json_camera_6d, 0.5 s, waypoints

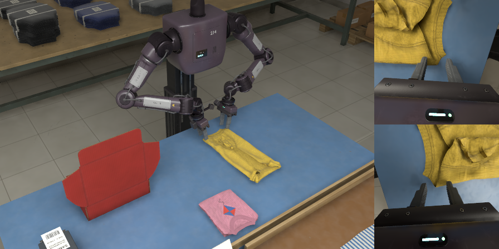R 84 57 2127, 24 76 60, 54 41 -74, 41. L 203 1 2202, -10 90 42, -57 -40 72, 40. Base. Camera 1350, -1 -80 -60
{"right": {"position": [0.084, 0.057, 2.127], "rotation": [0.809, -0.499, 0.310, 0.536, 0.412, -0.736], "gripper": 0.041}, "left": {"position": [0.203, 0.001, 2.202], "rotation": [-0.814, 0.167, -0.556, -0.572, -0.399, 0.717], "gripper": 0.040}, "base": [0.000, 0.000, 0.000]}

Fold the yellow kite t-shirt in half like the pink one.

{"right": {"position": [0.084, 0.071, 2.138], "rotation": [0.809, -0.500, 0.309, 0.536, 0.411, -0.737], "gripper": 0.041}, "left": {"position": [0.202, 0.014, 2.212], "rotation": [-0.814, 0.165, -0.558, -0.572, -0.398, 0.717], "gripper": 0.040}, "base": [0.000, 0.000, 0.000]}
